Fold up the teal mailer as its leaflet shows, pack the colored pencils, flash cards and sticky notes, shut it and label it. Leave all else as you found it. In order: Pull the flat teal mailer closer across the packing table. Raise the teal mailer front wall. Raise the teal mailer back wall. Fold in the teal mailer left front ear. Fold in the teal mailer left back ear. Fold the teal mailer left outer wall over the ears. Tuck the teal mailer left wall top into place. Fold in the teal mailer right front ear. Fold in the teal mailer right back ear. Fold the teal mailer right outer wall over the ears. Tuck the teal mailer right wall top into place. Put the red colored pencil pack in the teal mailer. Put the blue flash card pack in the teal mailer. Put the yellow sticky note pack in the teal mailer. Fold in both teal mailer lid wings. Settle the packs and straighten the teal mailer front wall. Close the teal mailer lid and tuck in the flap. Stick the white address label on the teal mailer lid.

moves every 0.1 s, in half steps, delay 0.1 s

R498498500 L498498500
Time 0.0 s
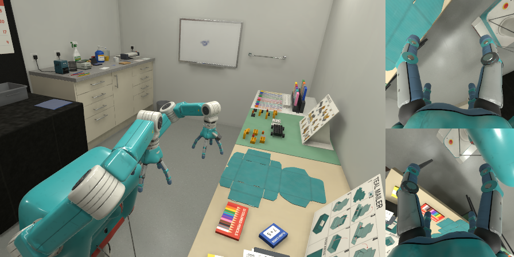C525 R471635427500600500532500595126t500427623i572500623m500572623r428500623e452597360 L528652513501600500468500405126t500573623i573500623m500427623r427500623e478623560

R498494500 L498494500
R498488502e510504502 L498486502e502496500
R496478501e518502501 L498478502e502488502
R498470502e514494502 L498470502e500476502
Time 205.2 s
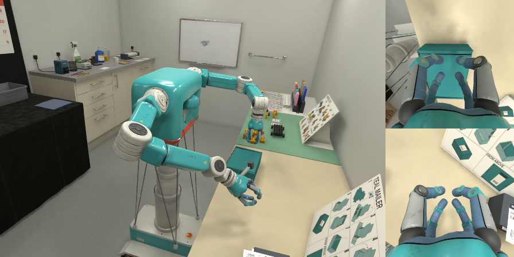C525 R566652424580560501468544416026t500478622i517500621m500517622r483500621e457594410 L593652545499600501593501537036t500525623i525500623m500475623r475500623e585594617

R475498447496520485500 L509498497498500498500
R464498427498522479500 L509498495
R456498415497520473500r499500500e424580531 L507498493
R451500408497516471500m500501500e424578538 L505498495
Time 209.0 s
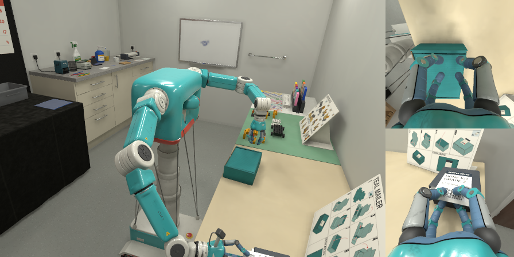C525 R549668374598521501486569429018t500485623i515500624m500516624r484500624e461607412 L595652544499600500593500537036t500525623i525500623m500475623r475500623e585594616

Rt500505500i494500500m500494500r506500500
Rt500505500i494500500m500494500r506500500
Rt500505500i494500499m500494499r506500499
Rt500505500i494500499m500494499r506500499
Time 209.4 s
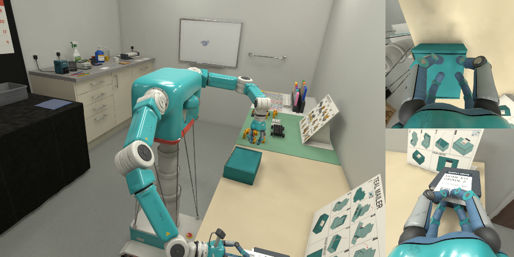C525 R549668374598521501486569429005t500491623i509500624m500509624r490500624e461607412 L595652544499600500593500537036t500525623i525500623m500475623r475500623e585594616

Rt500501499i497500498m500497498r504500498
Rt500505497i490500495m500491495r509500495
Rt500509493i485500490m500485490r515500490
Rt500511493i482500489m500482489r517500489
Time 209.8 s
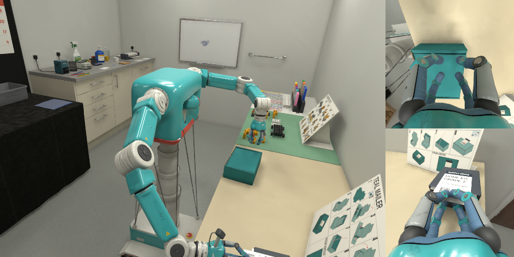C525 R549668374598521501486569429002t500492623i508500624m500508623r492500623e461607412 L595652544499600500593500537036t500525623i525500623m500475623r475500623e585594616

hold
R496498501500500498500m500484490
R493492503499500494500
R491484503497500491500
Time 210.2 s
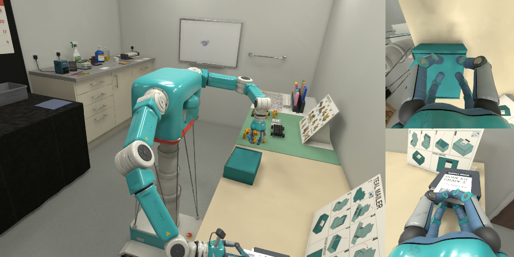C525 R550667374598519501487569429000t500493622i507500623m500507623r493500623e461607412 L596652544499600500593500537036t500525623i525500623m500475623r475500623e585594616

R487474504497500491500
R485466504t500507496i487500492m500488493r512500493
R487462504500500498500t500506497i489500494m500489494r510500495
R485454504i489500493r510500494
